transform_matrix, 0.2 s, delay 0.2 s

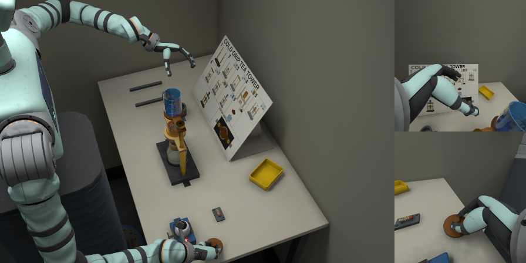R 414 -309 785, 48 50 -72, 72 -70 0, 5, tips 13 27 105, 13 52 105, 5 37 55. L 483 172 1119, 14 -75 -65, -98 -18 0, 77, tips 13 5 104, 18 -84 105, 3 -84 105. Base. Camera 171 -863 2012, 22 63 -75, 94 -35 -1
right matrix: 0.502 0.718 0.482 0.414 0.517 -0.696 0.498 -0.309 0.693 -0.001 -0.721 0.785; gripper: 0.005; thumb: 0.013 0.027 0.105; index: 0.013 0.052 0.105; middle: 0.005 0.037 0.055
left matrix: 0.118 -0.983 0.137 0.483 -0.636 -0.181 -0.750 0.172 0.763 0.001 -0.647 1.119; gripper: 0.077; thumb: 0.013 0.005 0.104; index: 0.018 -0.084 0.105; middle: 0.003 -0.084 0.105
base: 0.000 0.000 0.000

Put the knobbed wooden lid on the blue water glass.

right matrix: 0.502 0.718 0.482 0.416 0.517 -0.696 0.498 -0.309 0.693 -0.001 -0.721 0.822; gripper: 0.000; thumb: 0.014 0.035 0.102; index: 0.014 0.044 0.103; middle: 0.005 0.037 0.053
left matrix: 0.117 -0.984 0.138 0.483 -0.636 -0.181 -0.750 0.172 0.763 0.001 -0.647 1.119; thumb: 0.013 0.006 0.104; middle: 0.003 -0.083 0.105
